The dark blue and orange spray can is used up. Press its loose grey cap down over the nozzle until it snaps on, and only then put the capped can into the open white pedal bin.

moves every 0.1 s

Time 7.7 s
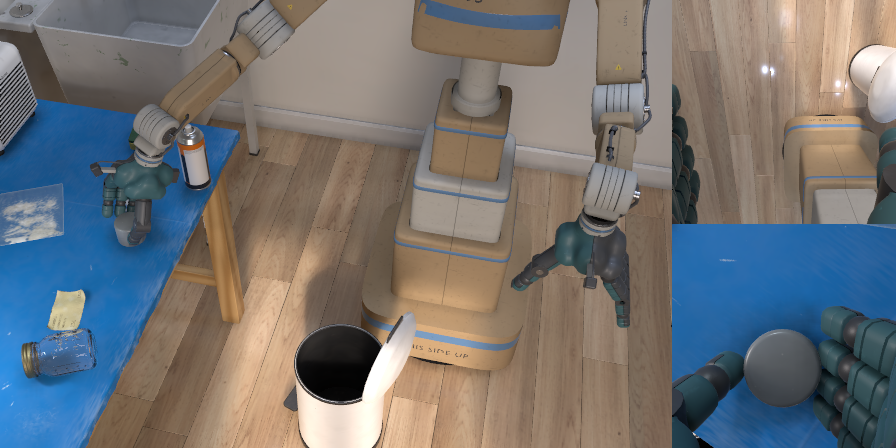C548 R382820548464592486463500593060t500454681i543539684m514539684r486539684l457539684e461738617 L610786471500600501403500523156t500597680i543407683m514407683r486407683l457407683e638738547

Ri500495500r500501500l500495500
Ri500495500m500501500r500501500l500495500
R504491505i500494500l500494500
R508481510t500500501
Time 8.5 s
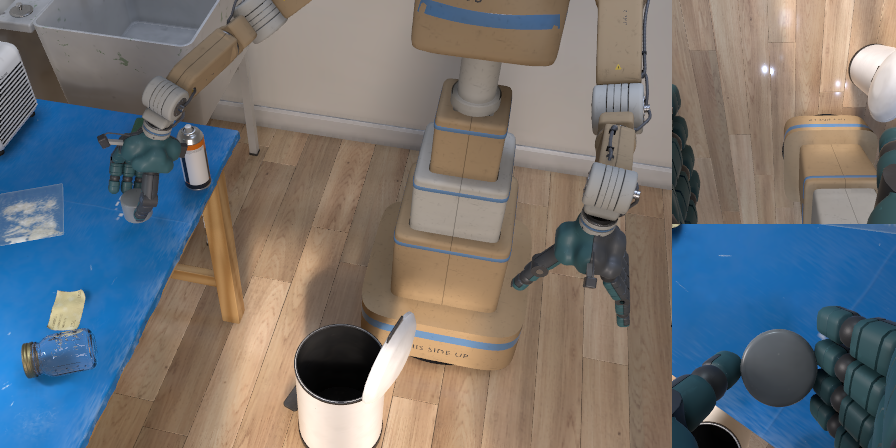C548 R387805556462592486465500594060t500451681i543536684m514536684r486536684l457536684e456740637 L610786471500600501403500523156t500597680i543407683m514407683r486407683l457407683e638738547

R516456521500511499500
R515456521500512499500i500494500l500494500
R516456522500512499500i500499500m500499500r500499500l500499500
R516456523500512499500t500505499i500497499m500497499r500497499l500497499
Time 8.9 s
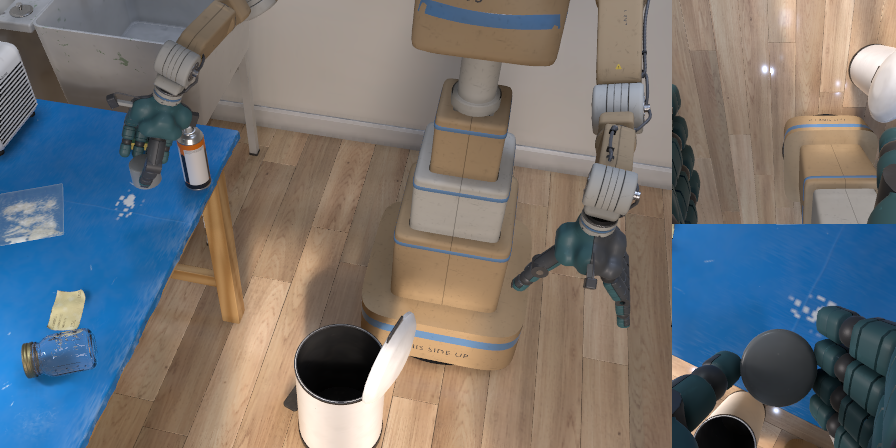C548 R394787565461592492481501598060t500451681i543536684m514536684r486536684l457536684e450732648 L610786471500600501403500523156t500597680i543407683m514407683r486407683l457407683e638738547

R518459526501512499500t500509499i500496499m500496499r500496499l500496499
R521465531501512499500t500512498i500495499m500495499r500495499l500495499
R524474535500512499500i500495499l500495499
R526484537500512499500t500511498i500494499m500494499r500494499l500494499
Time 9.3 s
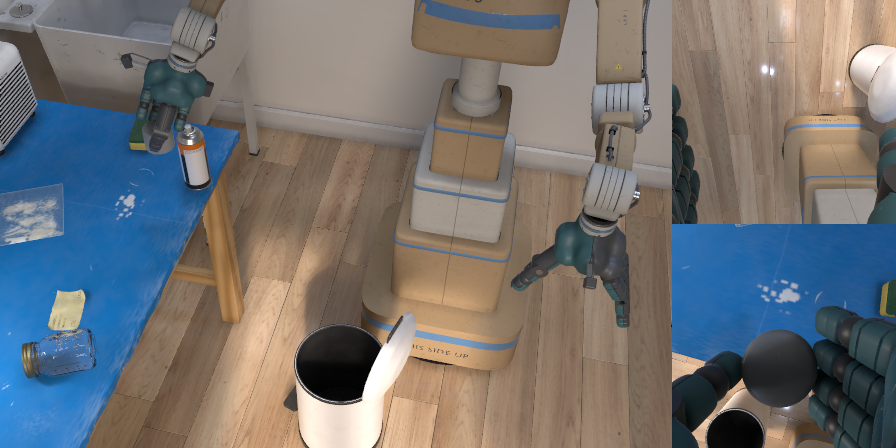C548 R403773577460592499499501600056t500453680i543535684m514535684r486535684l457535684e445718660 L609786471500600501403500523156t500597680i543407683m514407683r486407683l457407683e638738547

R525492536501510499500
R521498533501507499500
R517500527
R514500522
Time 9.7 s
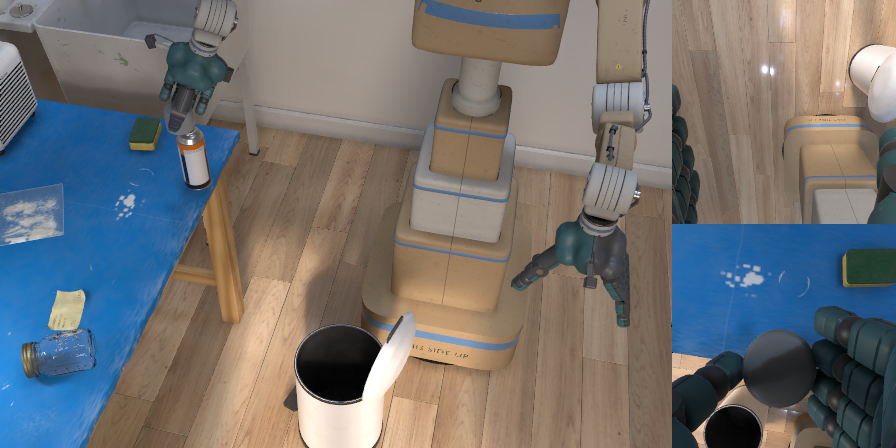C548 R412773590460592503509501600055t500454680i543534684m514534684r486534684l457534683e443702671 L610786471500600501403500523156t500597680i543407683m514407683r486407683l457407683e638738547

R510498515
R505497508
hold
hold
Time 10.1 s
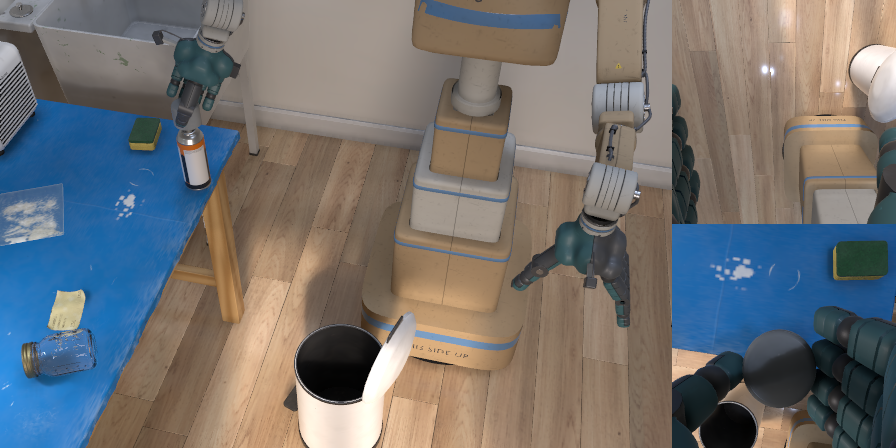C548 R415773593460592503509500600054t500454680i543534683m514534684r486534684l457534683e442694673 L610786471500600501403500523156t500597680i543407683m514407683r486407683l457407683e638738547

R500503502t500512499i500494499m500494499r500494499l500494499
R500509502t500518497i500492498m500492498r500492498l500492498
R500513503500501499500t500519496m500491498r500491498
R500513503t500520496i500491498m500490498r500490498l500491498
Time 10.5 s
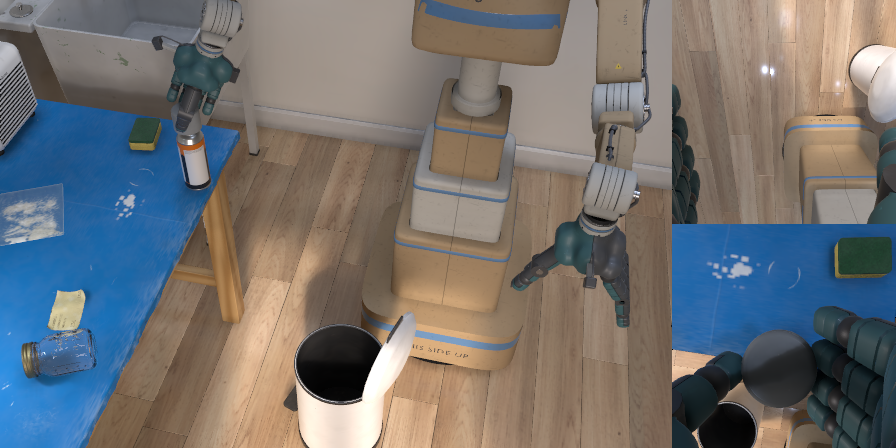C548 R414777593462592504510500600054t500454680i543534683m514534684r486534684l457534683e443702673 L609786471500600501403500523156t500597680i543407683m514407683r486407683l457407683e638738547

R501512502
R502511501t500521496
R501509501
R501508502
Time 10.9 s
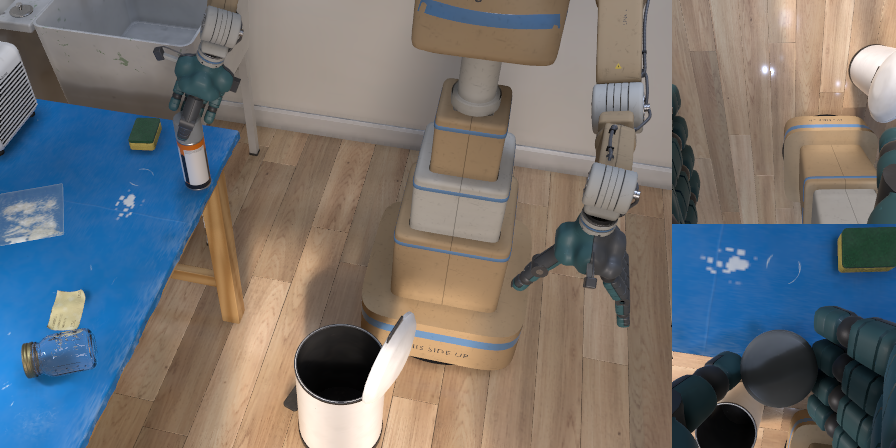C548 R414783593462592504510500599056t500453680i543534684m514534684r486534684l457534684e445711673 L610786471500600501403500523156t500597680i543407683m514407683r486407683l457407683e638738547

R501507502
R501510502
R500513502
R500516502
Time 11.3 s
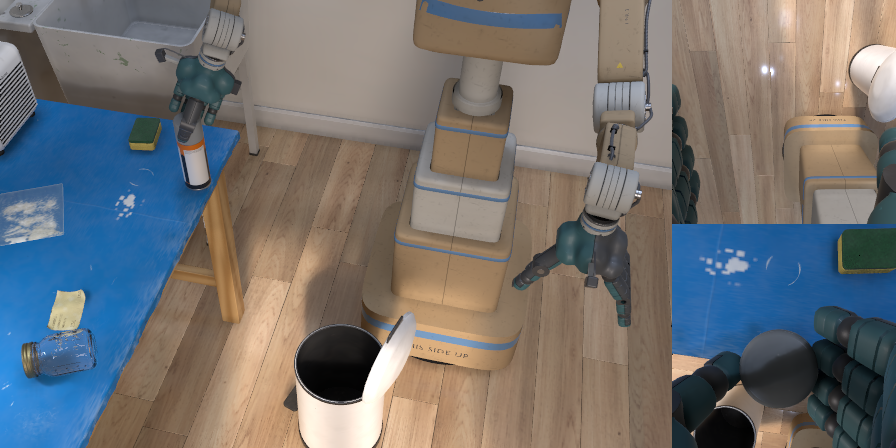C548 R414784593460592504510500600056t500452680i543534684m514534684r486534684l457534684e446714673 L610786471500600501403499523156t500597680i543407683m514407683r486407683l457407683e638737547

hold
R500516502
hold
hold
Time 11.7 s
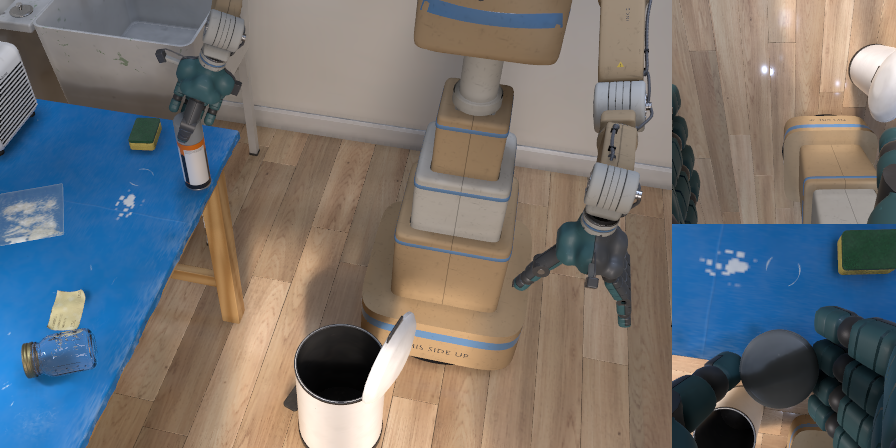C548 R414784593460592505510499599056t500453679i543535684m514535684r486535684l457535684e446716672 L610786471500600501403499523156t500597680i543407683m514407683r486407683l457407683e637737546

R500506503
R500496503
R501490502
R501483502
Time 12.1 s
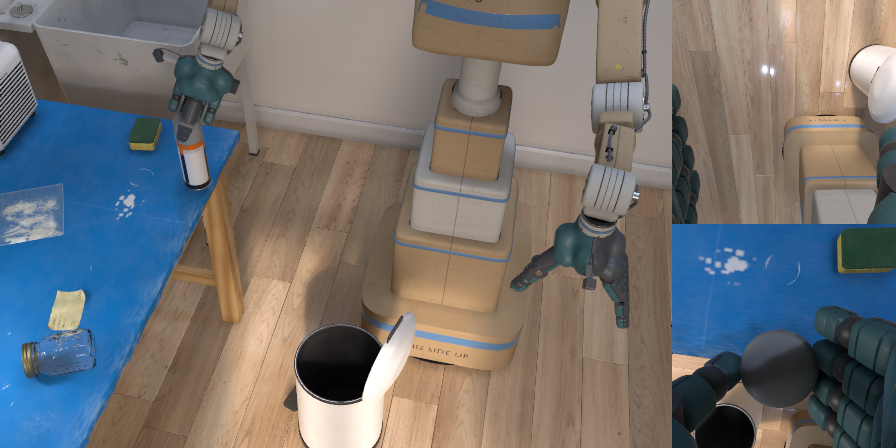C548 R414783593462592505510499599056t500453680i543535684m514535684r486535684l457535684e445711673 L609786470500600501403500523156t500597680i543407683m514407683r486407683l457407683e637737546

R503475503
R504472503
R503474502
R501479502
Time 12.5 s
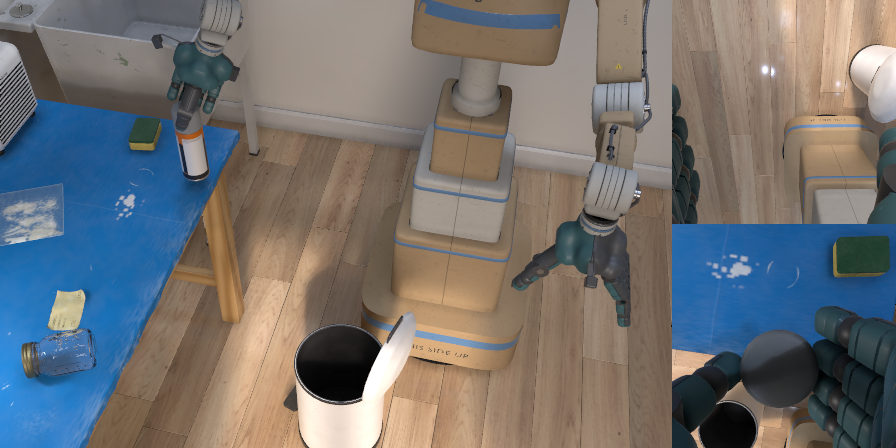C548 R415774593461592504510500599056t500453680i543535684m514535684r486535684l457535684e443697673 L610786471500600501403500523156t500597680i543407683m514407683r486407683l457407683e638738547

R500487502
hold
hold
hold
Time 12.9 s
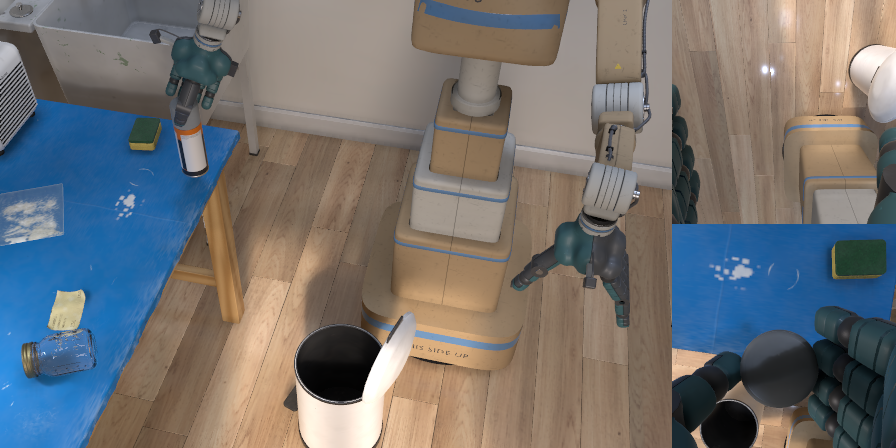C548 R414772593462592504510500599056t500453680i543535684m514535684r486535684l457535684e442692672 L609786471500600501403500523156t500597680i543407683m514407683r486407683l457407683e638738547

hold
hold
R501495503
R502494504
